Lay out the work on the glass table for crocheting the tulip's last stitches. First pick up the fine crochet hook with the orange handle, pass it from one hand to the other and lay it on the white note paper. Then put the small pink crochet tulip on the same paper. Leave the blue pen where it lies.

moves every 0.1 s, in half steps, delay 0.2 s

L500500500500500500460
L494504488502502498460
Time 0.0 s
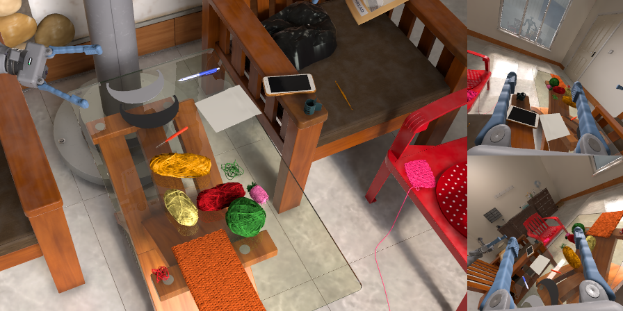C552 R429779521599507485483539410124e308746586 L553786608514507401404475485124e474767715

L486512468506506496460
L474524438510510494500
L462536410516516492500
L452544388518520490460
L446550376522522488460e552514450
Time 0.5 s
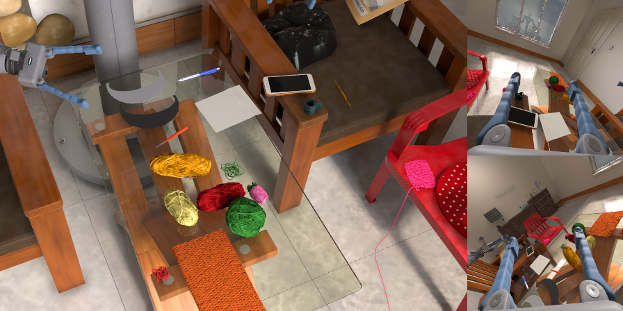C552 R429779521599507485483539410124e308746586 L550788601510511401403478488084e477768713

L444552372522522486460
L442552370524524486460
L442552370524524486464
L440552372524526486500e560510420
L432554378526526486500e554508416
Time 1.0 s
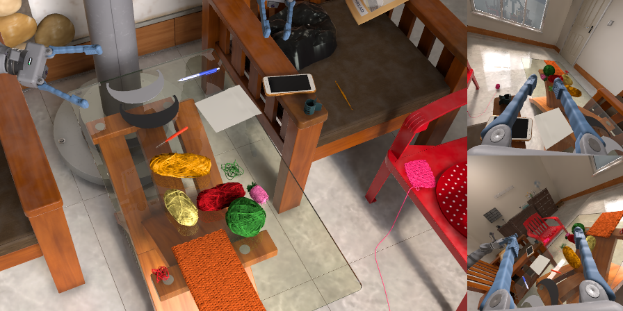C552 R429779521599507485483539410124e309746586 L539798576496524403401488501022e487771702

L422556386530528484500e550504416
L410558400532532482500e548500422
L402556416534534480500e542498428
L396554436534534480500
L390550454534534480500
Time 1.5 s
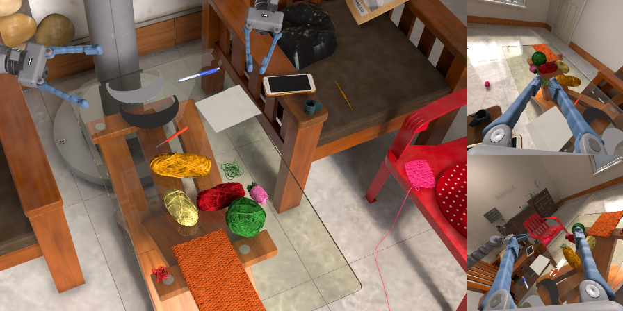C552 R429779521599507485483539410124e309746586 L523809555482543411402497519016e496771686

L388548470534534480500
L386546480534536480500
L386544486534536480500
L386544490534536480500e514494438
L386544490534536480500e512490430
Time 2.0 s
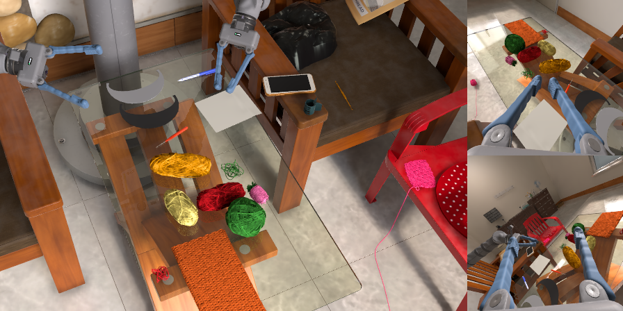C552 R429779521599507485483539410124e309746586 L501819548471564429409503541016e502770675

L386544490534536480500e528482420
L390556488534534480500e546468406
L400574490534534480500e550458392
L418598490532532482500e540454382
L442618490528528484500e516456380
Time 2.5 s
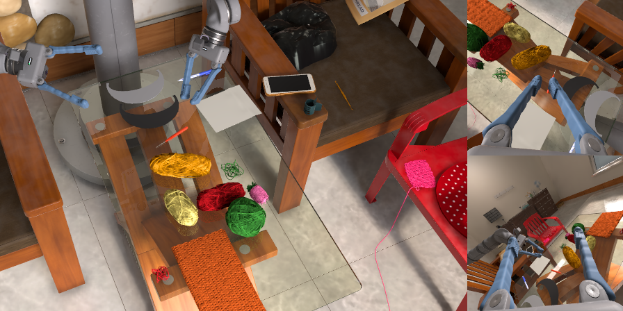C552 R429779521599507485483539410124e308746586 L479829546467582453421504562016e507767659

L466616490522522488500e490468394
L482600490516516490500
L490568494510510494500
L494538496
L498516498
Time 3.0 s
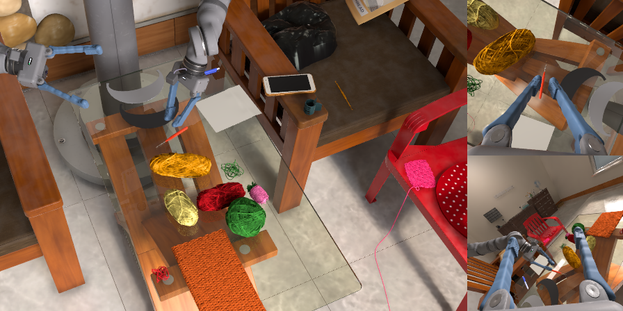C552 R429779521599507485483539410124e309746586 L471849544468590470432500573016e506761640

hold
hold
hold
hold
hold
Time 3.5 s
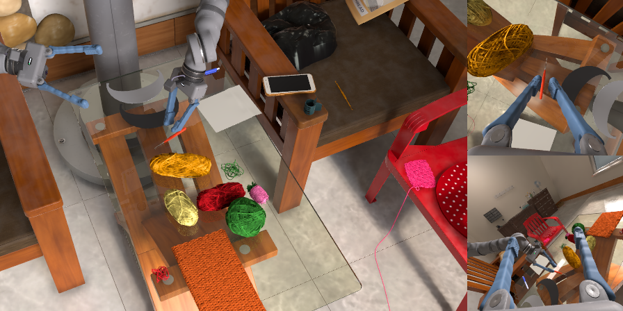C552 R429779521599507485483539410124e308746586 L471851544469591471432500574016e504760639

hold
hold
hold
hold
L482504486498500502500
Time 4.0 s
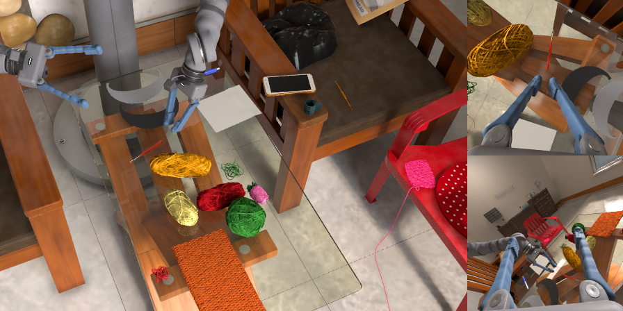C552 R429779521599507485483539410124e308746586 L471851544469591471432500574016e504760639

L464510468494500506500
L436516444490502510500
L422522430488500512500
L428530436490500510500
L448538454492500506500
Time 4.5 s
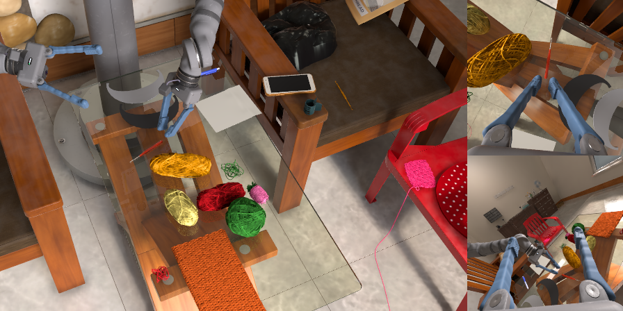C552 R429779521599507485483539410124e308746586 L463853537465588468433500574016e497760632

L472538476
L488532490
L496520496
hold
L500504500
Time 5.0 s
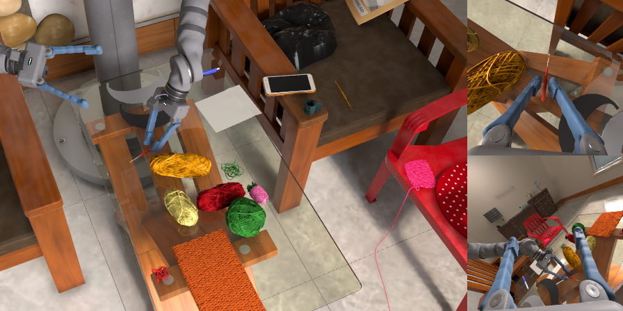C552 R429779521599507485483539410124e308746586 L456860531462586465433500574016e485756623

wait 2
L492502494
L486500490
L484504488
L486508490
hold
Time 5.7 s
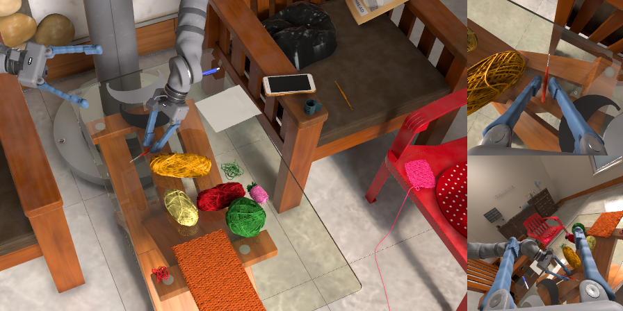C552 R429779521599507485483539410124e308746586 L456860531462586466433500574016e483755621

L496508496
L496508496498500500492
hold
hold
hold
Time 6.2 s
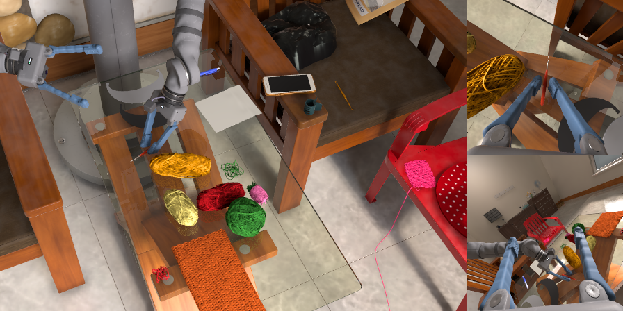C552 R429779521599507485483539409124e308746586 L455860530462586466433500574016e482754619

hold
hold
L498500504
L498488504
L500472506
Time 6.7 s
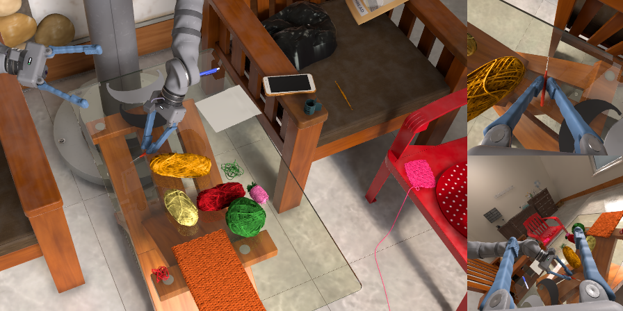C552 R429779521599507485483539410124e308746586 L455860529462586465433500574006e481754618

L504454506
L508448510
L512450514
L510460516e538516538
hold
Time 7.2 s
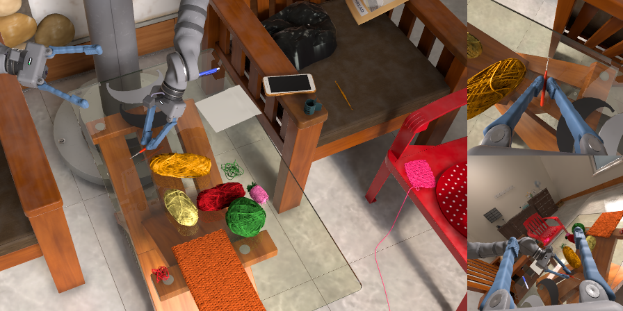C552 R429779521599507485483539410124e308746586 L455854530463586465433501574006e490758627

hold
hold
hold
hold
L498508498500498502510
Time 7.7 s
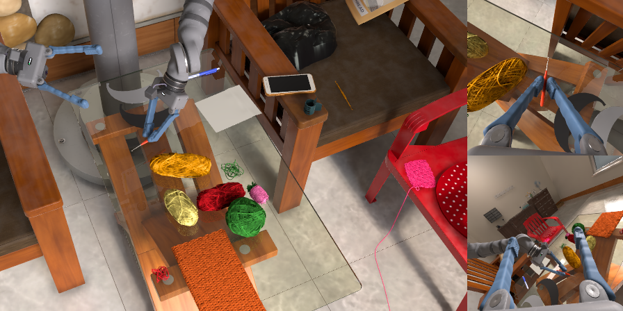C552 R429779521599507485483539410124e309746586 L456850532462586465433500574006e493759630

L494516496498498504500
L488524494496498506500
L486528492494498506500
L486530492
L488530494496498504500
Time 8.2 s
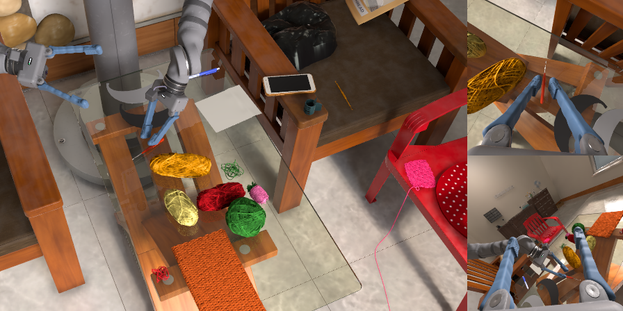C552 R429779521599507485483539410124e308746586 L455853531460584464432500573016e490759628

L492530496
L496530498
L498528498
L498526500
hold
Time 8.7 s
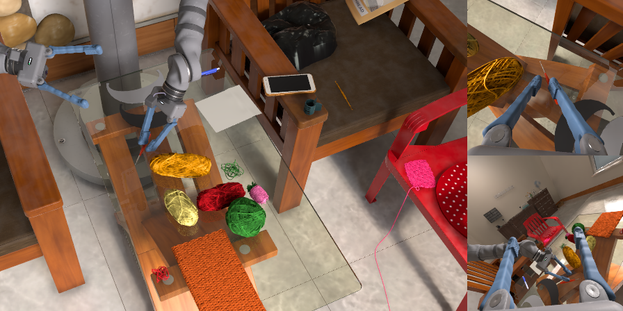C552 R429779521599507485483539410124e308746586 L453858530459583462432499573016e484758624

L502520504500500498492
hold
hold
hold
hold
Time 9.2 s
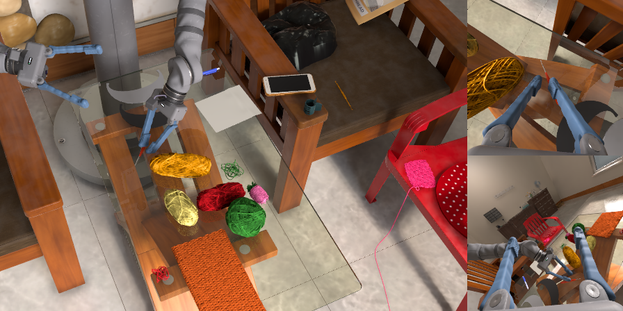C552 R429779521599507485483539409124e308746586 L454859529458583462432499573016e483756622

hold
hold
hold
L496504502
L496494502
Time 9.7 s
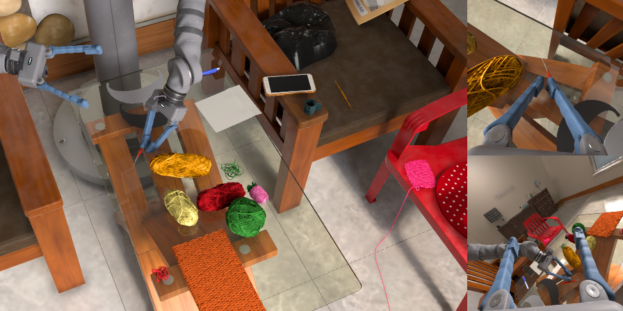C552 R429779521599507485483539409124e308746586 L454860530459583462432500573006e483756622

L496480504
L500462506
L506448508
L510448512
L510454516
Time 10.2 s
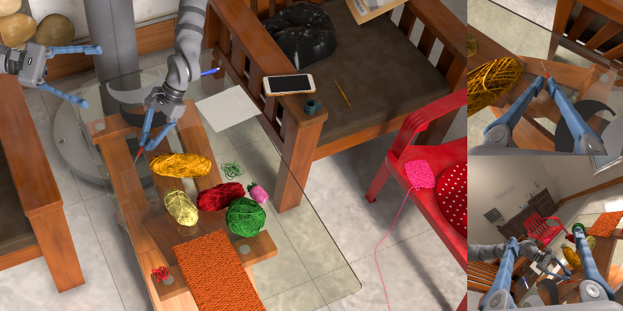C552 R429779521599507485483539410124e308746586 L454856530460583462431500573006e488759627

L508468512
L506482508
hold
hold
hold
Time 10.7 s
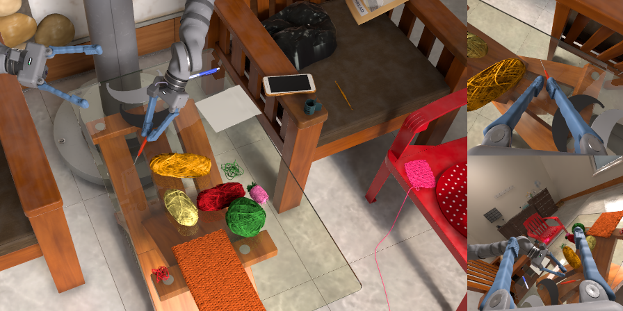C552 R429779521599507485483539410124e308746586 L455850533459583462431500573006e494761633

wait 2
L500500498e518490492
Le532480484
Le544472478
Le544468476
Le544464472
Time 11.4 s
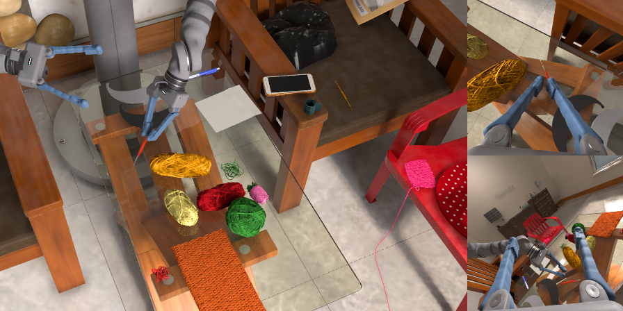C552 R429779521599507485483539410124e308746586 L455849532459583462432500573006e497759631

Le546458466
Le538460466
L502500502e532460466
Le524464470
hold
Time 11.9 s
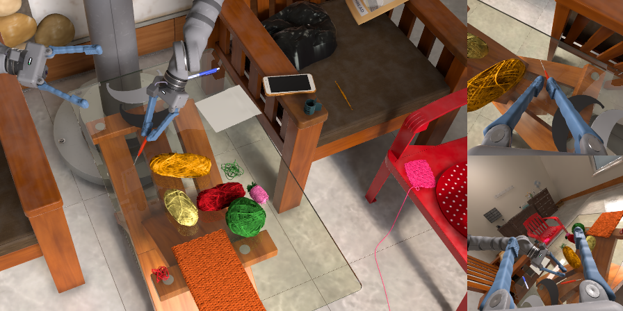C552 R429779521599507485483539410124e308746586 L455849532460583461431500573006e505752625

hold
hold
L500500500
hold
hold
L498502500502492500510
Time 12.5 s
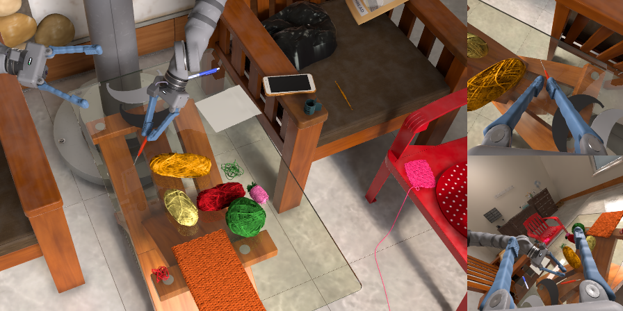C552 R429779521599507485483539410124e308746586 L455849532459583462432500573006e506749622

L494504500504484498500
L488506500508472496500
L482506498510462494500
L480508498512456492500
L480508498512452492500
L482508498512450492500
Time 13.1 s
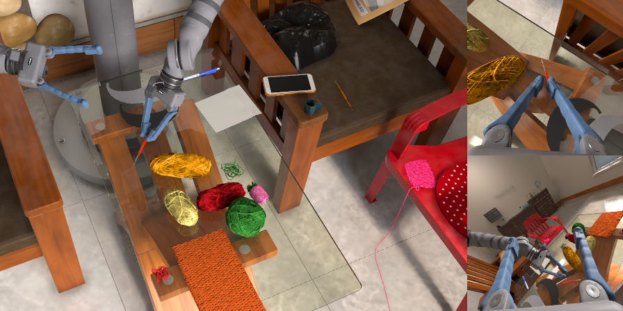C552 R429779521599507485483539410124e308746586 L454850532467585460422499562016e505749622

L482508496512450492500
L484506498510458494500
L488504498508466494500
hold
L496502500502488498500
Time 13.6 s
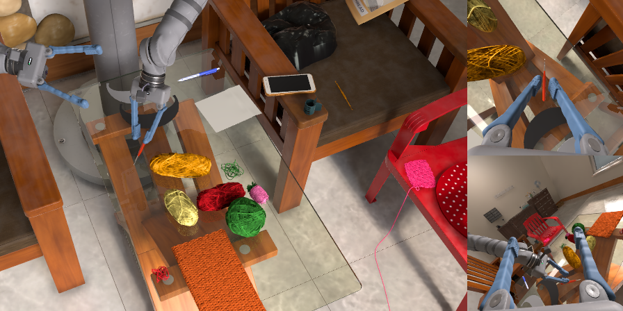C552 R429779521599507485483539410124e309746586 L450852532484590459406499535016e497752621

L500502500
hold
hold
hold
L502516498494500502500
